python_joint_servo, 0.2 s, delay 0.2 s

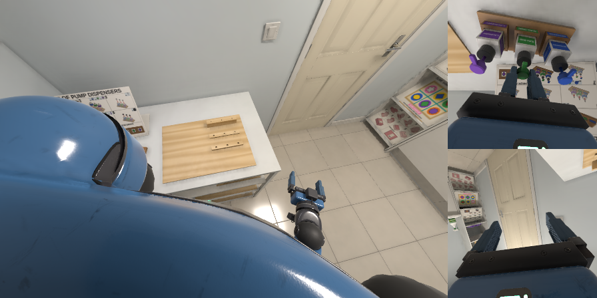R joints -3 -42 143 -1 -30 1, 391 -204 224, 94 4 -34, -4 100 0, 94. L joints 82 30 86 18 -105 -56, 221 750 169, 32 12 -94, -34 94 1, 24. Torso joints 710. Base. Camera 89 24 817, 44 20 -87, 40 -92 0
right.servo_j([-0.050, -0.738, 2.490, -0.023, -0.532, 0.024])
right.gripper.move(0.094)
left.servo_j([1.432, 0.516, 1.494, 0.311, -1.827, -0.976])
left.gripper.move(0.024)
torso.move(0.710)
base.move(0.000, 0.000, 0.000)

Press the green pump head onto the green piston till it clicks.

right.servo_j([-0.045, -0.739, 2.491, -0.014, -0.532, 0.015])
left.servo_j([1.433, 0.520, 1.512, 0.311, -1.854, -0.968])
left.gripper.move(0.000)
